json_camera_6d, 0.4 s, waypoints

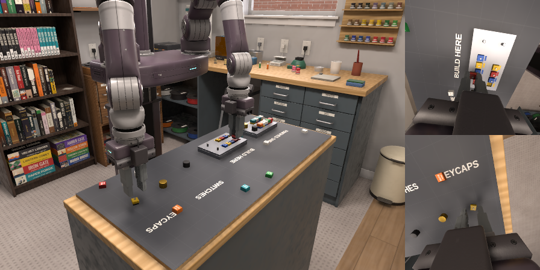R -158 121 675, 0 92 39, -75 26 -61, 24. L 111 -7 952, 0 92 38, -73 -26 63, 14. Base. Camera 1283, 1 -92 -40
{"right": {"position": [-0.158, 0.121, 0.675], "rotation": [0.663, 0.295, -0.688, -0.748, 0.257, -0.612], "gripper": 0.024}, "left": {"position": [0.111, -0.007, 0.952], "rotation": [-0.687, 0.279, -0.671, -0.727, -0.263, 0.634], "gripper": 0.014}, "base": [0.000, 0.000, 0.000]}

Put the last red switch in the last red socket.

{"right": {"position": [-0.159, 0.122, 0.674], "rotation": [0.449, 0.347, -0.823, -0.893, 0.168, -0.416], "gripper": 0.024}, "left": {"position": [0.127, -0.020, 0.988], "rotation": [-0.653, 0.299, -0.696, -0.757, -0.259, 0.600], "gripper": 0.000}, "base": [0.000, 0.000, 0.000]}
